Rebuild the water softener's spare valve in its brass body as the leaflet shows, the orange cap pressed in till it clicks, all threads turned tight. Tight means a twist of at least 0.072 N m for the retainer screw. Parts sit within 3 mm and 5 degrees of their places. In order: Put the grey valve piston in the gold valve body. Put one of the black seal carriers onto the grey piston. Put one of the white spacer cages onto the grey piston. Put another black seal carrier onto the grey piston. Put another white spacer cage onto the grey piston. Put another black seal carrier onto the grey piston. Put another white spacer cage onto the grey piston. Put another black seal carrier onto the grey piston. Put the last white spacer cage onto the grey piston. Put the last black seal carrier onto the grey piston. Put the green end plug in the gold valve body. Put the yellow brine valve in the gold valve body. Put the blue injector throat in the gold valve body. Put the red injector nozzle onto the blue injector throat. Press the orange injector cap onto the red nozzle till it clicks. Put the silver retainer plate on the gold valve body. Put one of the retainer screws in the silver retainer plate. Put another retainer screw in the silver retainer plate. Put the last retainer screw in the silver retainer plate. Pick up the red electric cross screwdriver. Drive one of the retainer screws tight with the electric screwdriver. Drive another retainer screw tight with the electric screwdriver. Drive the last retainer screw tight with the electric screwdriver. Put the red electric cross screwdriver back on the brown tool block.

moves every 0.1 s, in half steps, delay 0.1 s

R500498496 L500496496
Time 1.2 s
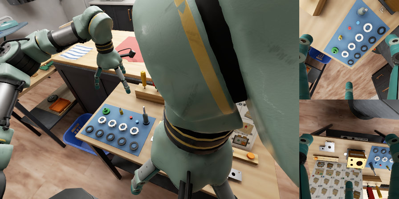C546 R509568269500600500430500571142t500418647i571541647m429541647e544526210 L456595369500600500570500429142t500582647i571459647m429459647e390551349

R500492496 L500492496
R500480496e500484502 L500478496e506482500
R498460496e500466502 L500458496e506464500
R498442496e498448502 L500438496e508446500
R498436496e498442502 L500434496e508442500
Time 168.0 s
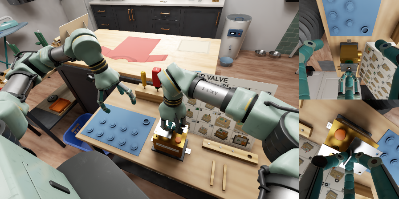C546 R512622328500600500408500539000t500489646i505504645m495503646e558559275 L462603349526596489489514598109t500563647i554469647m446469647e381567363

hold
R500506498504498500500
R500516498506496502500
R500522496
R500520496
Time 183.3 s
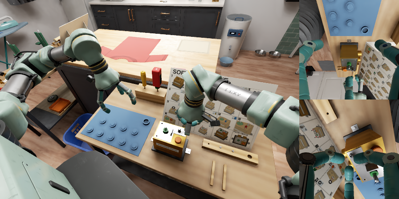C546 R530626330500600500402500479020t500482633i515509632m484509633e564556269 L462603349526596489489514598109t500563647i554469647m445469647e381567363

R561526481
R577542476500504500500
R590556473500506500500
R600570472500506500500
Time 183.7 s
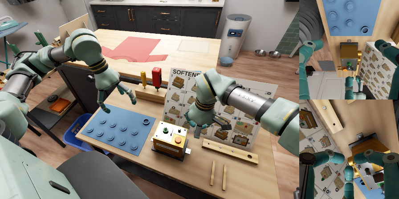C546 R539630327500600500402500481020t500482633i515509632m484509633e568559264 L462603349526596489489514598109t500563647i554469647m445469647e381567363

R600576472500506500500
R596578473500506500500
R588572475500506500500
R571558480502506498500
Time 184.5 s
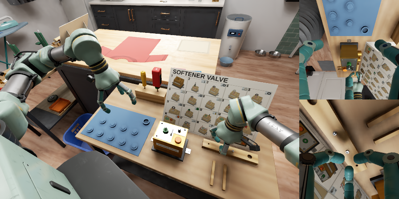C546 R566651321500600500401500487020t500482633i515509632m484509633e575572253 L462603349526596489489514598109t500563647i554469647m445469647e380567363

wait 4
R498496498
hold
hold
R500512498
R500528496
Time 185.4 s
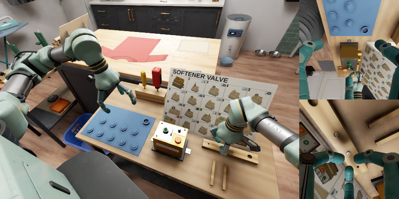C546 R566651321500600500401500487020t500482633i515509632m484509633e575572253 L462603349526596489489514598109t500563647i554469647m445469647e380567363

R500540496
R500540496
R500526496
hold
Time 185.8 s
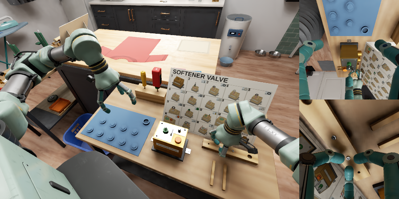C546 R567657321500600500401500487020t500482633i515509632m484509633e574575254 L462603349526596489489514598109t500563647i554469647m445469647e380567363

hold
hold
hold
Rt500504500i497498500m503498500
Rt500505500m504498500
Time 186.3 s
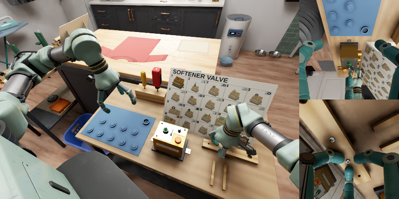C546 R566659321500600500401500487020t500482632i515509632m484509632e573576254 L462603349526596489489514598109t500563647i554469647m445469647e380567363

Rt500505500i496498500
Rt500504500i496498500m504498500
Rt500504500m504498500
Rt500504500i496498500m504498500
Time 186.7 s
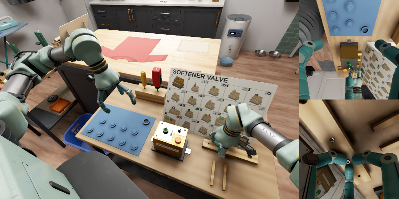C546 R566659321500600500401500487010t500488632i512507632m488507632e573576254 L462603349526596489489514598109t500563647i554469647m445469647e380567363

Rt500504500i496498500m504498500
Rt500499500i496498500m499500500
Rt500498500i499499500m499500500
Rt500502498i498499498m503498498
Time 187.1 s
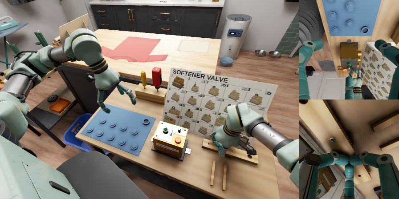C546 R566659321500600500401500487005t500489633i508505633m490506633e573576254 L462603349526596489489514598109t500563647i554469647m445469647e380567363

R500496498t500505498i497498497m506497497
R498480498
R492460500m505497497
R474436505500504500500t500503498m504497497
R451420511500508500500i496498497
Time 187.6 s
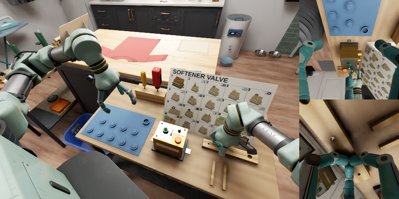C546 R566657321500600500401500487003t500491632i508505632m491505633e574575254 L462603349526596489489514598109t500563647i554469647m445469647e380567363

R429410520500512500500
R412410525500514500500
R402412528500516500500
R400418528500516502500
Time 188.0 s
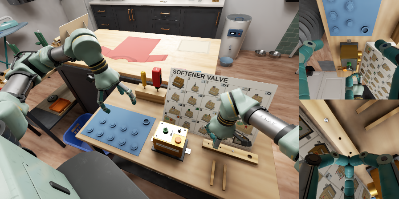C546 R556643324500600500400500493003t500491632i508505632m491505633e573567257 L462603348526596489489514598109t500563647i554469647m445469647e380567363

R408428525500514502500
R423442522500512502500
R441458515500510500500
R451468511500508500500
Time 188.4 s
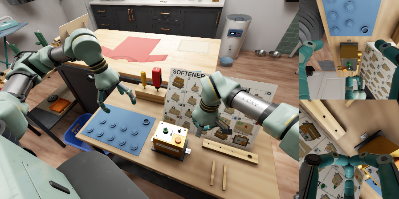C546 R541631329500600501400500502003t500491632i508505632m491505633e568560264 L462603349526596489489514598109t500563647i554469647m445469647e380567363

R449472513500508500500
R443470515500508500500
R443474515500508502500
R449478513500508500500
